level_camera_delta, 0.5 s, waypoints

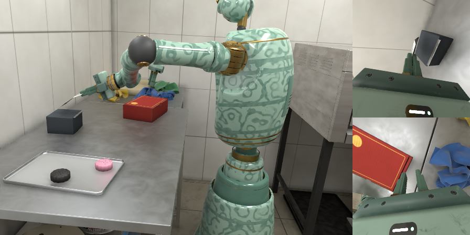R -127 304 1591, -24 97 -9, -37 0 93, 24. L -374 278 1173, -93 38 3, 38 93 -1, 0. Base. Camera 445, 2 30 95, 100 -5 0

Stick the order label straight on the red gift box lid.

R497500491 L625504628500526500501 B500500500
